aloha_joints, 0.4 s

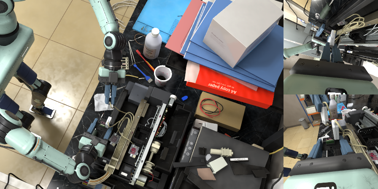R joints 16 62 3 57 48 80 55, 518 -100 127, 0 95 -32, 100 0 0, 55. L joints 30 56 62 88 -30 34 -41, 512 -22 207, 24 -78 -58, 90 40 -16, 11. Torso joints 322. Camera 715 -493 1478, -7 39 -92, 93 36 8
[0.529, 0.973, 1.080, 1.530, -0.517, 0.599, -0.715, 0.12, 0.277, 1.078, 0.059, 0.993, 0.836, 1.397, 0.954, 0.58, 0.322]

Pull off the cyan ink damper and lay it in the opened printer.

[0.602, 0.905, 0.993, 1.667, -0.453, 0.292, -0.508, 0.08, 0.278, 1.078, 0.059, 0.994, 0.836, 1.397, 0.952, 0.48, 0.322]
